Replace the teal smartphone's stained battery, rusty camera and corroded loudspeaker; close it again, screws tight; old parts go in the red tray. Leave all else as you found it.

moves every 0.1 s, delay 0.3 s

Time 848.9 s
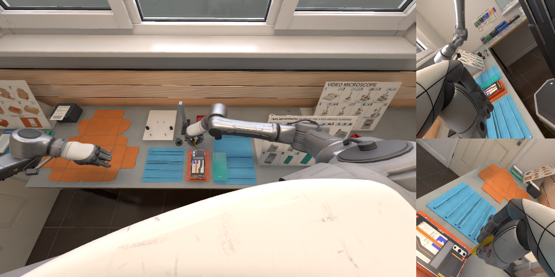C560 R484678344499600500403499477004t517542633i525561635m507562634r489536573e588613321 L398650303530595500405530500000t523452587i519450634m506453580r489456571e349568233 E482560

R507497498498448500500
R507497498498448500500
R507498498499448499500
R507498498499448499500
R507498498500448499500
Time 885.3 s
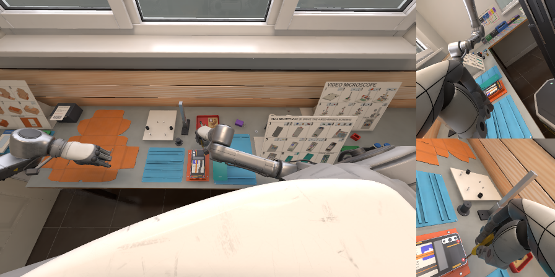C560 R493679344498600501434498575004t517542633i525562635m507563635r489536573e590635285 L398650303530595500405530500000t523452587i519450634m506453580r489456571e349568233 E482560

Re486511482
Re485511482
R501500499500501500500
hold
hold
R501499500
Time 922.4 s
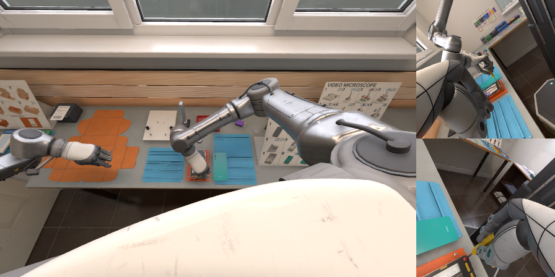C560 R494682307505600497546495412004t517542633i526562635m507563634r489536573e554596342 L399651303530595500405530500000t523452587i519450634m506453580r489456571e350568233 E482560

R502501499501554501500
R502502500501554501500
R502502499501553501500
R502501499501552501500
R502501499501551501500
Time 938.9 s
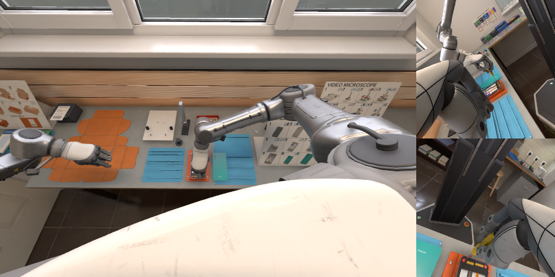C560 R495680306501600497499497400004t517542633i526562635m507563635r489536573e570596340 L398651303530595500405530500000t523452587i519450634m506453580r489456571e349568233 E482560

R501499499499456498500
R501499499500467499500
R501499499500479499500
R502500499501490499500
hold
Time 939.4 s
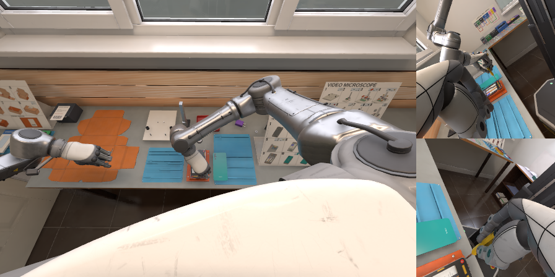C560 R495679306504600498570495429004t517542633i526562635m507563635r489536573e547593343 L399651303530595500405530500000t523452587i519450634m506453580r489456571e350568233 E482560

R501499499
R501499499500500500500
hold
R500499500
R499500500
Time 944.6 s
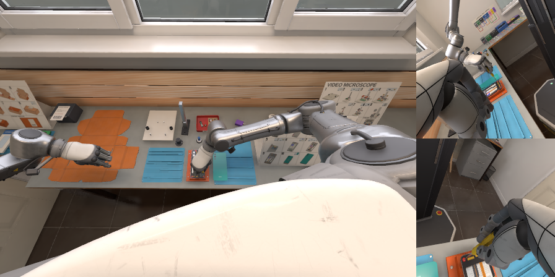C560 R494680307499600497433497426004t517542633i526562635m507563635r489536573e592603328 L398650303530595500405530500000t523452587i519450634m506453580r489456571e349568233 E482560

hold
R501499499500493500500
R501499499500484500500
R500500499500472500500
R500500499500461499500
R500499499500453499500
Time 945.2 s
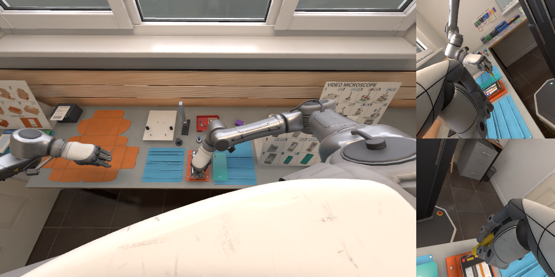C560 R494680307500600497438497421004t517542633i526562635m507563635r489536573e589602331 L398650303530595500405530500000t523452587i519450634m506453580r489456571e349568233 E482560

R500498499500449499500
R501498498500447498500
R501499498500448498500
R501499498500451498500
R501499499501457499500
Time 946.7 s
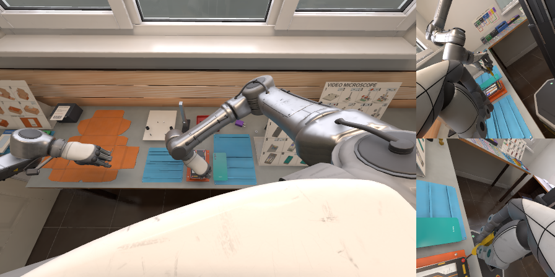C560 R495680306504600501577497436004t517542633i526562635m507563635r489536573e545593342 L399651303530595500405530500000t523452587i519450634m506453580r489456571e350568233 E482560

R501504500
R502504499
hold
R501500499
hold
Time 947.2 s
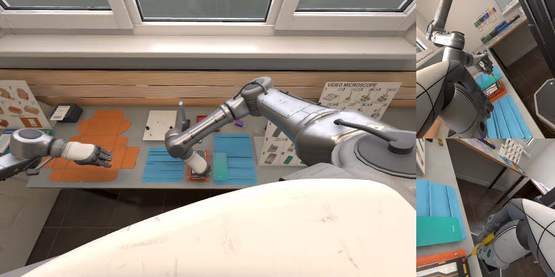C560 R495682307506600497577494436004t517542633i526562635m507563635r489536573e544595342 L399651303530595500405530500000t523452587i519450634m506453580r489456571e350568233 E482560

R501500500
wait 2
R501500500
R501502500
R501504500
hold
R502503499501502501500
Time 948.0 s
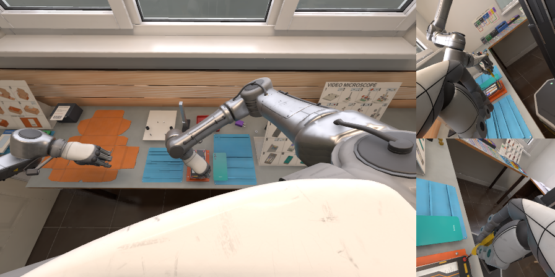C560 R494683307506600497576494436004t517542633i526562635m507563635r489536573e543595341 L399651303530595500405530500000t523452587i519450634m506453580r489456571e350568233 E482560

R502502500501511501500
R502501500500523500500
R502501500500538500500
R502501500500550501500
R502502500500556501500
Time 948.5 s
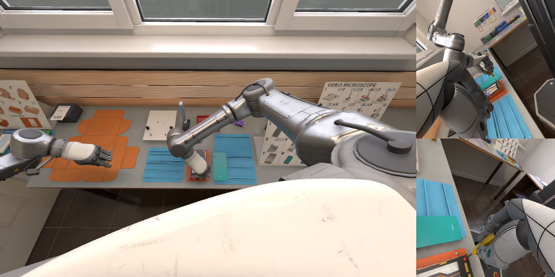C560 R495683307505600498569495428004t517542633i526562635m507563634r489536573e545595342 L399651303530595500405530500000t523452587i519450634m506453580r489456571e350568233 E482560

R503501500501557501500
R503501500501558501500
R502501499501556501500
R502501499501546501500
R502501499501533501500
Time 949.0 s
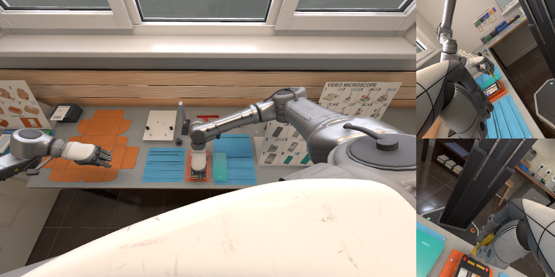C560 R494683307501600495475496403004t517542633i526562635m507562634r489536573e577601336 L398650303530595500405530500000t523452587i519450634m506453580r489456571e349568233 E482560

R502501500501518501500
R501501500500507501500
hold
R501501499
R501499499
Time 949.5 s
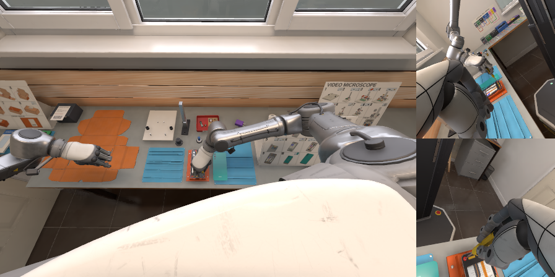C560 R494683308499600496431496428004t517542633i526562635m507563634r489536573e592605327 L398650303530595500405530500000t523452587i519450634m506453580r489456571e349568233 E482560

R502497499
R502495499
R501493499
R501493499
R501495499
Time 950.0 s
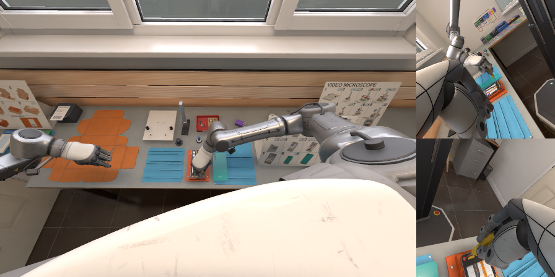C560 R494682307499600496431496428004t517542633i526562635m507563635r489536573e593604326 L398650303530595500405530500000t523452587i519450634m506453580r489456571e349568233 E482560

hold
hold
hold
R501499500500493500500
R501499499500485500500
R501499499501473500500
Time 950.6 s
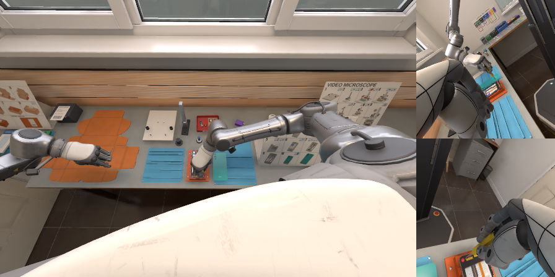C560 R494680307499600496431496428004t517542633i526562635m507563635r489536573e593604327 L398651303530595500405530500000t523452587i519450634m506453580r489456571e349568233 E482560

R500499499501461500500
R500499499500453500500
R500499499500450500500
R501498498500449500500
R501498498501448499500
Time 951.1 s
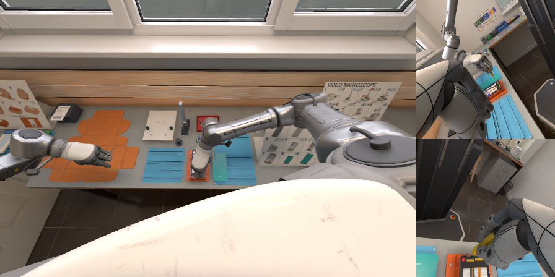C560 R494680307499600497462497408004t517542633i526562635m507563635r489536573e582600334 L398650303530595500405530500000t523452587i519450634m506453580r489456571e349568233 E482560

R501498498501450499500
R501499499501455499500
R501499499501466499500
R501499499501478499500
R502499499500489499500
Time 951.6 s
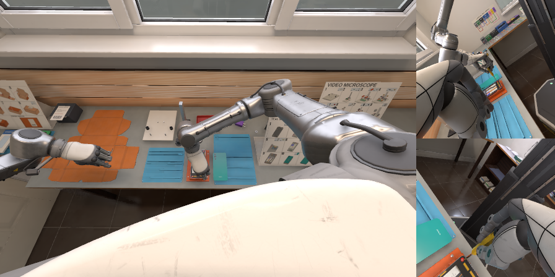C560 R495680306501600498549498413004t517542633i526562635m507563635r489536573e556595342 L398651302530595500405530500000t523452587i519450634m506453580r489456571e350568233 E482560

hold
hold
R501499500501500500500
hold
hold
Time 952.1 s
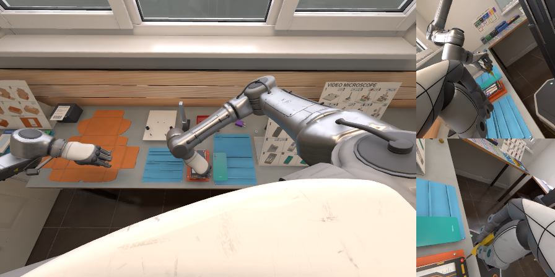C560 R495680306503600499577497436004t517542633i526562635m507563635r489536573e546594342 L399651303530595500405530500000t523452587i519450634m506453580r489456571e350568233 E482560

R500500500498500499500
R499500501497500498500
R499502501
R500503500500500499500
R502505499
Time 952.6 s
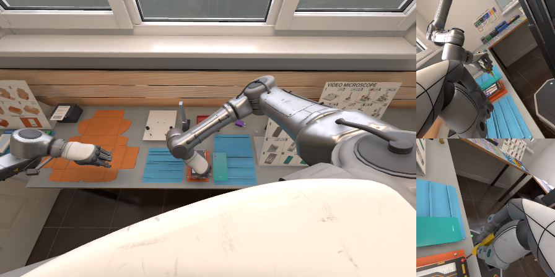C560 R495680307504600498577496436004t517542633i526562635m507563635r489536573e545594342 L398651303530595500405530500000t523452587i519450634m506453580r489456571e350568233 E482560

R502504499
hold
R501500500
hold
hold
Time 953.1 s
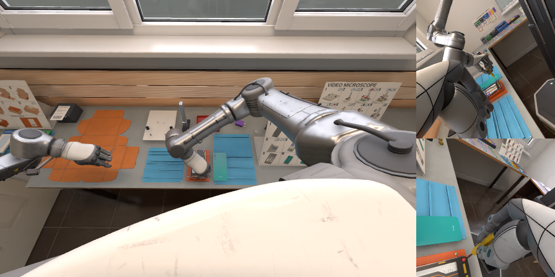C560 R495682307505600497577494436004t517542633i526562635m507563635r489536573e544595342 L399651303530595500405530500000t523452587i519450634m506453580r489456571e350568233 E482560

hold
R502500499
R502501499
hold
R501501499
R501501500
R501501500500502500500
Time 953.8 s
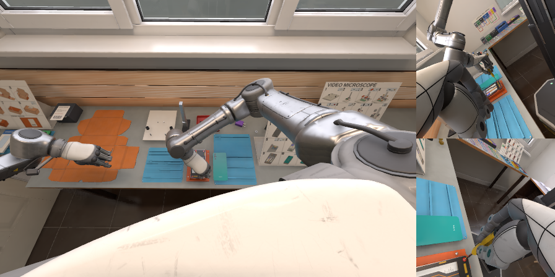C560 R495682307505600497577494436004t517542633i526562635m507563635r489536573e544595341 L399651303530595500405530500000t523452587i519450634m506453580r489456571e350568233 E482560

R501500500500510500500
R501500499500520501500
R502501499500533501500
R503501500500543500500
R503501500500548500500
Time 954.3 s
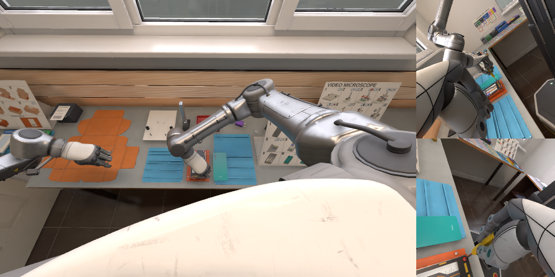C560 R494683307505600496567494426004t517542633i526562635m507563635r489536573e548596341 L399651303530595500405530500000t523452587i519450634m506453580r489456571e350568233 E482560

R502501500500549501500
R502501500501549501500
R502501499501549501500
R502501499501549501500
R502502499501549501500
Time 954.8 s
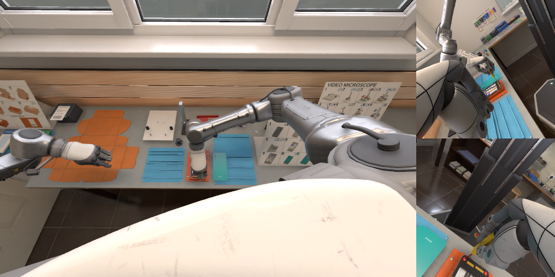C560 R494683307501600495490495401004t517542633i526562635m507563634r489536573e572600337 L398651303530595500405530500000t523452587i519450634m506453580r489456571e349568233 E482560

R502502499501548501500
R502501498501546501500
R502501498501538501500
R502501499502528501500
R502502499502515500500
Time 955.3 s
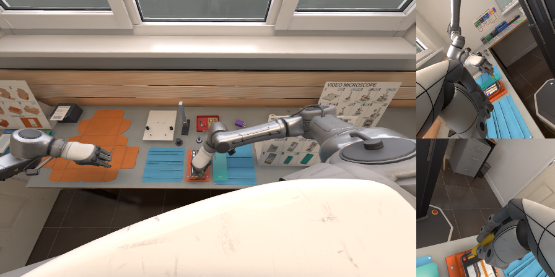C560 R494683307498600497418497443004t517542633i526562635m507562634r489536573e597609320 L398651303530595500405530500000t523452587i519450634m506453580r489456571e349568233 E482560

hold
hold
hold
R501497499500500500500
R502495499
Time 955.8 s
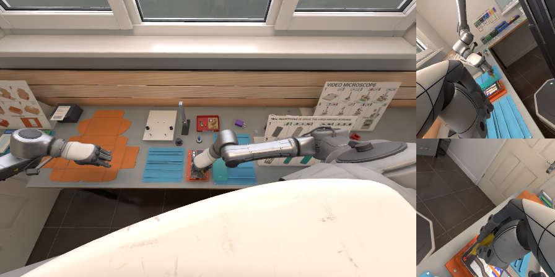C560 R494683307497600498406497466004t517542633i526562635m507563634r489536573e603615309 L398651303530595500405530500000t523452587i519450634m506453580r489456571e349569234 E482560

R502493500
R501493499
R501494499
hold
hold
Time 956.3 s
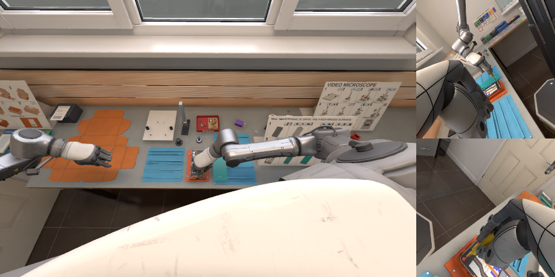C560 R494680307497600498406497466004t517542633i526562635m507563635r489536573e603614309 L398650303530595500405530500000t523452587i519450634m506453580r489456571e349568233 E482560

hold
R500499499500497500500
R499498499500492500500
R497497499500481500500
R495497500500469500500
R493497500499458500500e455469555
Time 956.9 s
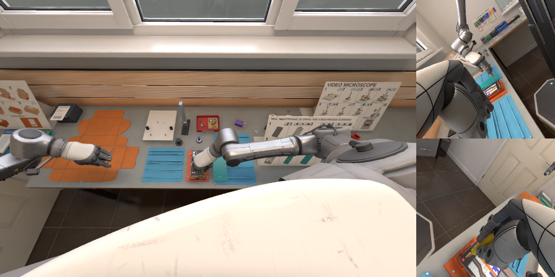C560 R494680307498600498407497463004t517542633i526562635m507563635r489536573e602613312 L398650303530595500405530500000t523452587i519450634m506453580r489456571e349568233 E482560

R491498500499451499500e442473551
R490498499499447499500e434479542
R491497498499446499500
R491497498499447499500
R491498498500447498500
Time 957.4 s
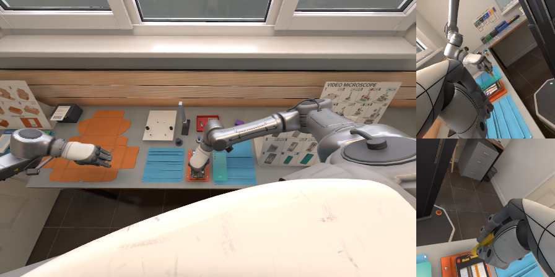C560 R491679307499600498451498413004t517542633i526562635m507563635r489536573e579600335 L398651303530595500405530500000t523452587i519450634m506453580r489456571e349568233 E482560

R491498499500447499500
R491498499500446499500
R491499499500447499500
R491499498501447499500
R492499498501447499500e446488493
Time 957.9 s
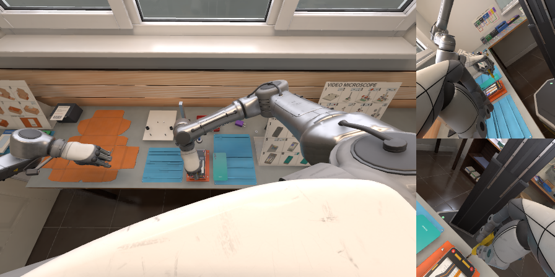C560 R487679306501600498534498406004t517542633i526562635m507563635r489536573e553596342 L398651302530595500405530500000t523452587i519450634m506453580r489456571e350568233 E482560

R492499498501448499500e452487492
R493500499501455500500e462489492
R495501499501464500500
R498501499501478500500
R500501499501490500500
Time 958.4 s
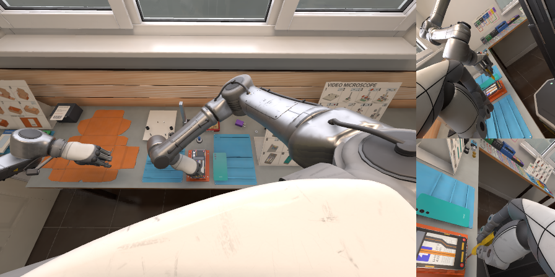C560 R482679306503600500598497481004t517542633i526562635m507563635r489536573e522590339 L399651303530595500405530500000t523452587i519450634m506453580r489456571e350568233 E482560

hold
R501500499500499500500
hold
R501499499
R501499500
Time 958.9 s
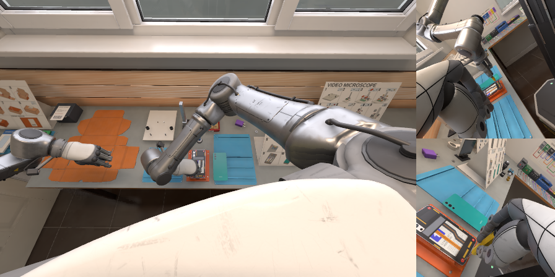C560 R480680306503600502600497508004t517542633i526562635m507563635r489536573e518588337 L399651303530595500405530500000t523452587i519450634m506453580r489456571e350568233 E482560

R499499501500500498500
R498499501500500497500
R499501500500500497500
R500503500
R501504499
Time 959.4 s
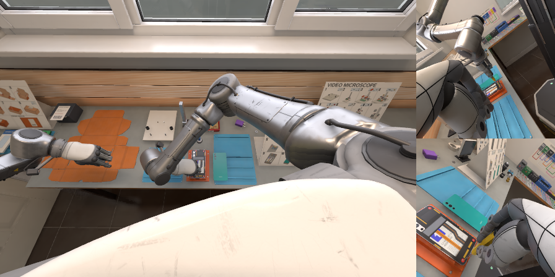C560 R480680307505600502599495509004t517542633i526562635m507563635r489536573e516589337 L399651303530595500405530500000t523452587i519450634m506453580r489456571e350568233 E482560

R502503499
R502502499
hold
hold
R501499500
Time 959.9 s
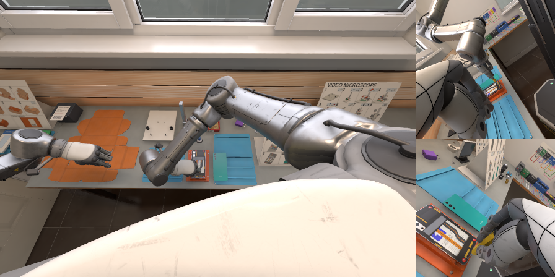C560 R480682307507600502599493509004t517542633i526562635m507563635r489536573e516590336 L399651303530595500405530500000t523452587i519450634m506453580r489456571e350568233 E482560

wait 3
R501500499
R501502499
R501503499
R502503499
hold
R501501500500506501500
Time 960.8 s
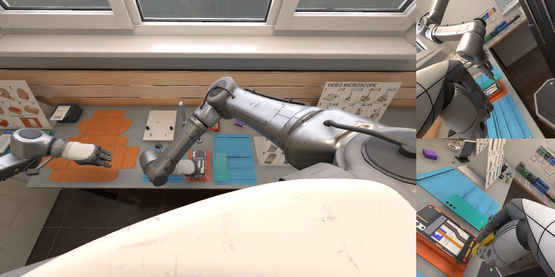C560 R479682307507600502599493509004t517542633i526562635m507563634r489536573e515590335 L399651303530595500405530500000t523452587i519450634m506453580r489456571e350568233 E482560

R501501500500516501500
R502501500500529500500
R502501499500543500500
R502501500500551500500
R502501500499553501500
